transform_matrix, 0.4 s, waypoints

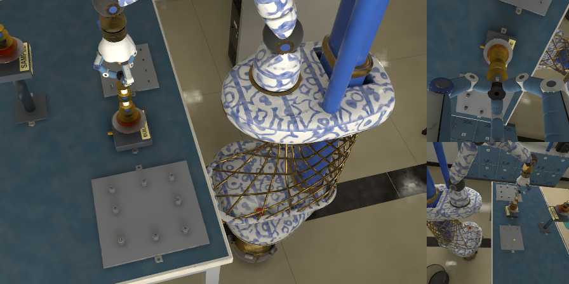R 514 18 1046, 1 1 -100, -97 23 0, 20, tips 0 -19 132, 15 8 132, -16 8 132. Base. Camera 531 942 2028, -17 -55 -82, -97 25 3
matrix: -0.234 -0.972 0.006 0.514 -0.972 0.234 0.007 0.018 -0.009 -0.005 -1.000 1.046; gripper: 0.020; thumb: 0.000 -0.019 0.132; index: 0.015 0.008 0.132; middle: -0.016 0.008 0.132
base: 0.000 0.000 0.000

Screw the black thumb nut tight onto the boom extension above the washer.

matrix: -0.236 -0.972 0.003 0.514 -0.972 0.236 0.001 0.018 -0.001 -0.002 -1.000 1.042; gripper: 0.004; thumb: 0.000 -0.016 0.131; index: 0.010 0.005 0.129; middle: -0.012 0.005 0.130
base: 0.001 0.000 0.000
